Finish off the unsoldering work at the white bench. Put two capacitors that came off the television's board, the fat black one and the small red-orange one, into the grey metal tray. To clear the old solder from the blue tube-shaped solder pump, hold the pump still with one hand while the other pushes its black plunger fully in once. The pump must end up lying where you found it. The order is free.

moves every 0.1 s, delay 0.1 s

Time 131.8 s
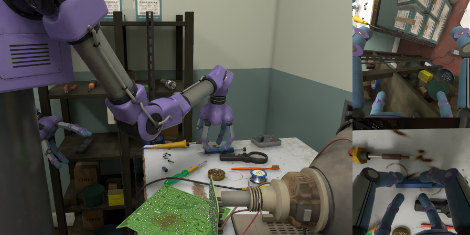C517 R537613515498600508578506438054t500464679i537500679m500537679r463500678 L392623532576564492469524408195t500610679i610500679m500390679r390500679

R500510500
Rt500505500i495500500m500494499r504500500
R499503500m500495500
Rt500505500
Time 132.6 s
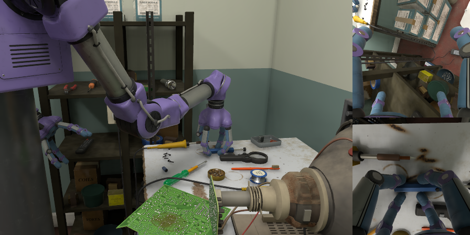C517 R538617514499600506578504438038t500471679i530500679m500530679r469500679 L392623532577564492469525408195t500610679i610500679m500390679r390500679

Rt500505500i495500500m500495500r505500500
Rt500505500i495500500m500495500
Rt500503498i495500497m500496498r504500498
Rt500513492i481501489m500482489r518499490
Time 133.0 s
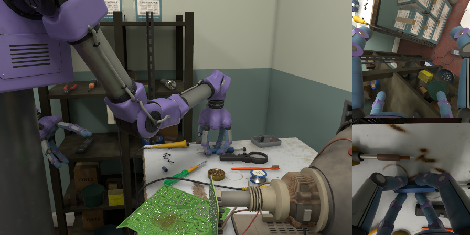C517 R538616514499600506578504438030t500476679i526500680m500525679r473500679 L392623532577564492469525408195t500610679i610500679m500390679r390500679

Rt500522486i469501480m501469480r531499480
R499500501t500524485i467502478m502465477r535498477
R500496500i473506482m505469480r531493480
R500491500i477512485m509473482r524487485
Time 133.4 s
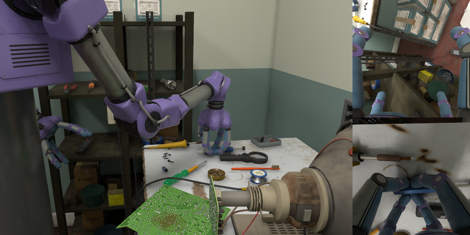C517 R537617515499600507578505438017t500481676i514491673m495517674r482508673 L392623532577564491469524408195t500610679i610500679m500390679r390500679

R500486500t500521486i479515486r523485485
R500484501i479517486r523484485
R500486501i479518486r524483485
R500490500i479519486m509473482r524481484
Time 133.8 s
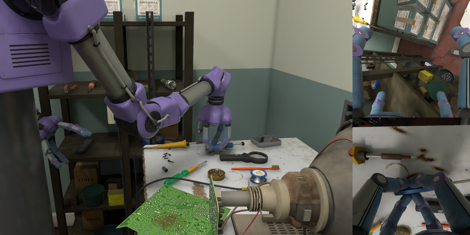C517 R537612515499600507578505438017t500481676i514491673m495517674r483508673 L392623532577564491469524408195t500610679i610500679m500390679r390500679

hold
Rt499522486i479521486r524479484
Rt499522485i479522485m510473481r524477483
Rt499522485i479523485m511473481r524476483
